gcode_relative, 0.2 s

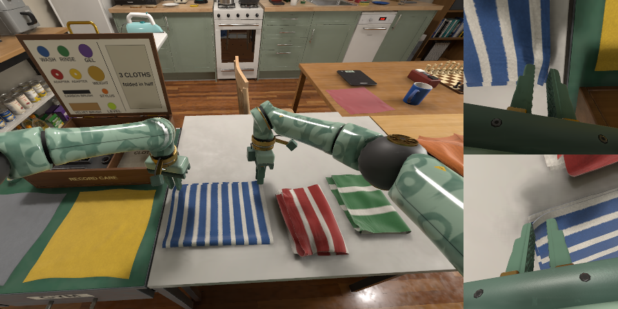R 558 -92 792, -26 0 -96, -96 -7 26, 16. L 529 181 792, -3 0 -100, 20 98 -1, 16. Base. Head 0 46. Camera 181 0 1294, 70 0 -72, 0 -100 0

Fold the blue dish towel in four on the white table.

T1 G91 G1 X7.8 Y-0.1 Z3.5 A0.5 B-3.4 C0.0 S15.9
T2 G91 G1 X1.2 Y6.4 Z2.3 A1.2 B-1.0 C0.9 S15.9
